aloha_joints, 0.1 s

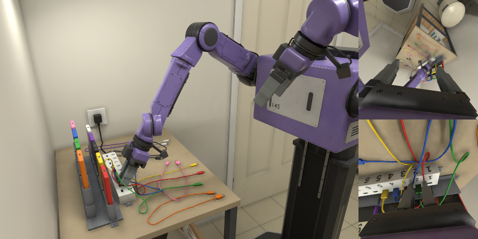R joints 127 -2 3 92 -67 -7 76, 642 -222 836, 53 -5 -85, 8 100 -1, 23. L joints 153 61 68 129 -21 -81 18, 349 98 1158, 17 -48 -86, 94 34 0, 94. Torso joints 708. Base. Camera 835 519 1343, -45 -81 -37, -87 50 -3
[2.664, 1.061, 1.183, 2.243, -0.363, -1.418, 0.317, 1.00, 2.211, -0.043, 0.055, 1.613, -1.163, -0.122, 1.332, 0.24, 0.708, 0.000, 0.000, 0.000]

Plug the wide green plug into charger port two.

[2.667, 1.064, 1.184, 2.246, -0.362, -1.419, 0.319, 1.00, 2.335, -0.017, 0.098, 1.745, -1.134, -0.170, 1.319, 0.29, 0.708, 0.000, 0.000, 0.000]
